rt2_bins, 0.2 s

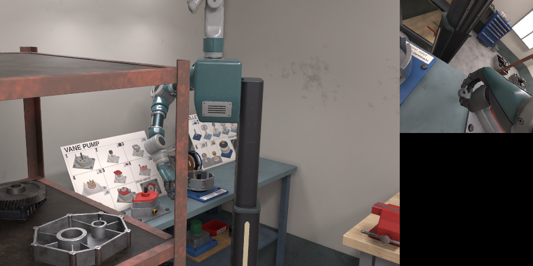R 195 -77 46, 1 0 -100, -71 71 -1, 16, tips 14 29 124, 24 61 125, 6 59 124, -9 40 59, -21 39 54. Base. Camera 49 1605 706, 3 -97 -23, -100 -3 3

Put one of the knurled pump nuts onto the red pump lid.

0 129 130 143 127 128 154 251 129 129 127 128 127 128 128 128 128 128 129 127 128 129 127 128 128 128
